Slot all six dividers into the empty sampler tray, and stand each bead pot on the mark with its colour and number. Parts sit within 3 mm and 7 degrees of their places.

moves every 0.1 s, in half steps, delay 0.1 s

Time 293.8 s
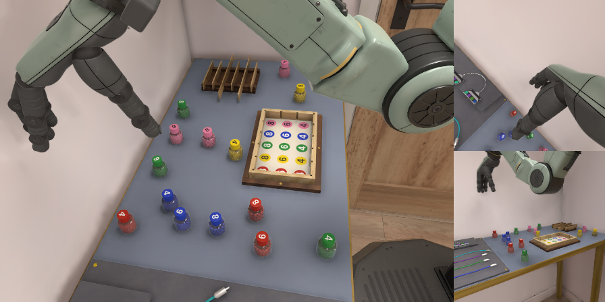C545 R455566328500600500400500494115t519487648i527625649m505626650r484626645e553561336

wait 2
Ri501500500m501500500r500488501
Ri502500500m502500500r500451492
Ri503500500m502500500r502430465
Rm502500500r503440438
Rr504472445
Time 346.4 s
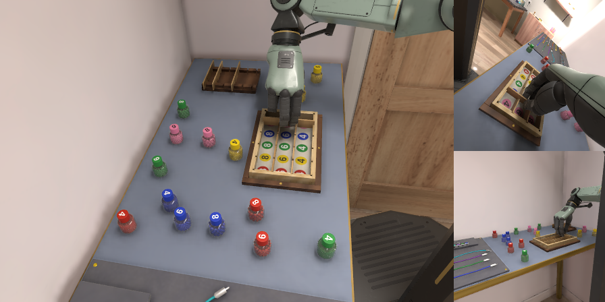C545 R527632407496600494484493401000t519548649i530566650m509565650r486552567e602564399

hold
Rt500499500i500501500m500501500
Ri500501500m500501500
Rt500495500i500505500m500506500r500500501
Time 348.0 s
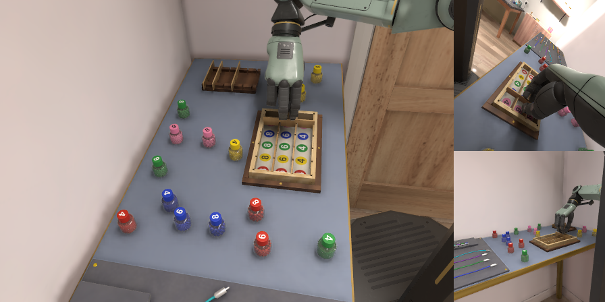C545 R527629411498600492481492402012t519540649i531572650m508572649r487548580e601564401

R502526499499502498500
R502522499
hold
hold
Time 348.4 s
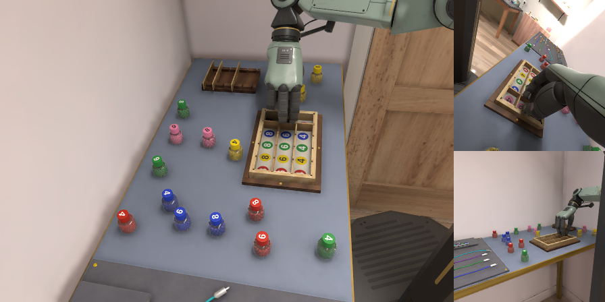C545 R527632411498600491480491402011t519541649i531572650m508570649r487548580e600564401

R499486502t500502500m500501501
R496464507500504500500t501506498i500498499m500499500r500500498
R486452523500518500500t501508498i500496499m500497499r500500496
R477456542500532500500t500499500i500499500m501500500r500500501
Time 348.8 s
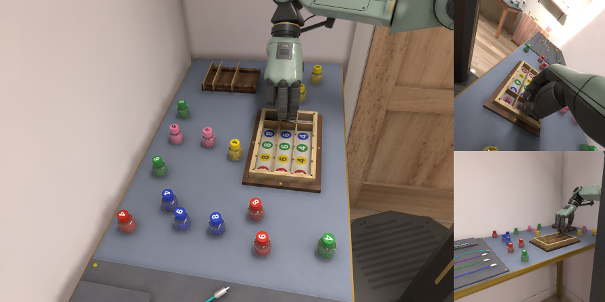C545 R526627412498600491477491403007t520544648i531571649m508570649r487548579e601564401

R468472555500542500500i500500501m500501501r500500502
R464490561500548500500
R464500561500552500500
R467502558502552499500
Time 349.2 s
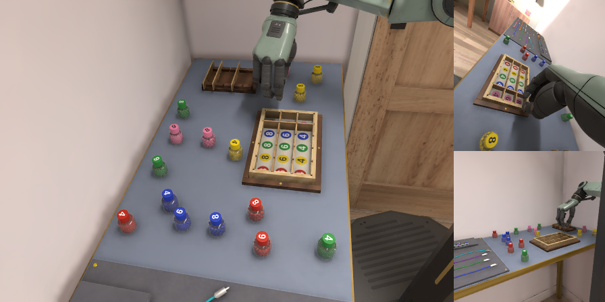C545 R518622426495600492442491419009t520542648i531570650m508570650r487548580e601563404

R468500555502550499500
R470498553502550501500
R470500553502552501500
R467502551502552501500
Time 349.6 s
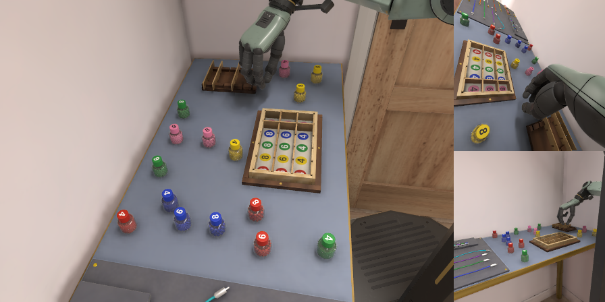C545 R511622439493600495415492448009t520542648i531570650m508570650r487548580e602563405

R468502553502550501500
R468500553502550501500
R466500556502552501500
R464500556502550501500
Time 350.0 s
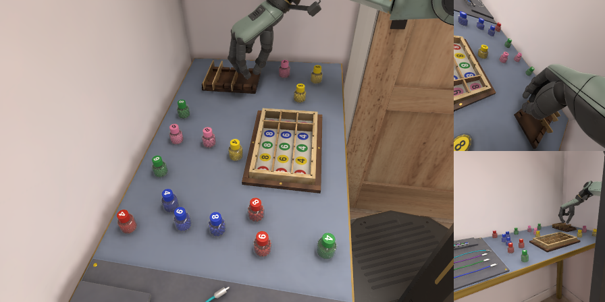C545 R505622450492600498402492479009t520542648i531570650m508570650r487548580e602563405

R463504559502548501500
R465508558502546501500
R475520543502532501500
R484528523502518501500
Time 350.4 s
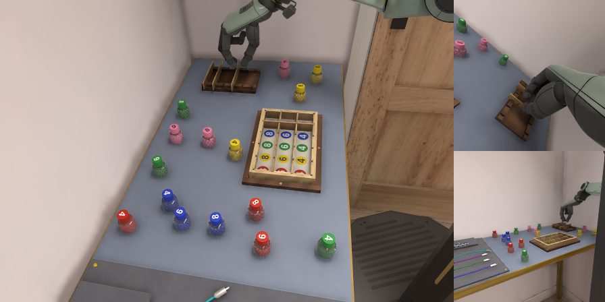C545 R497623463492600501401492514009t520542648i531570650m508570650r487548580e598562408

R494520508502508499500
R498506501
hold
hold
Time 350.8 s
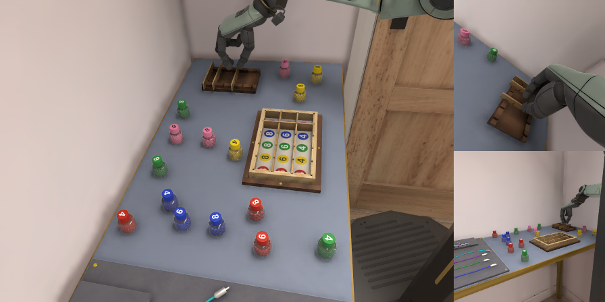C545 R496626465492600502402492520009t520542648i531570650m508570650r487548580e597562408

hold
hold
hold
R502510499
R504520499
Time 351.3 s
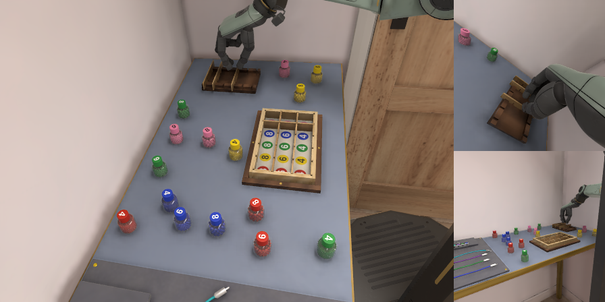C545 R496627464492600502402492519009t520542648i531570650m508570650r487548580e597562408

R502524499
R500522500
R500518500
R502514499
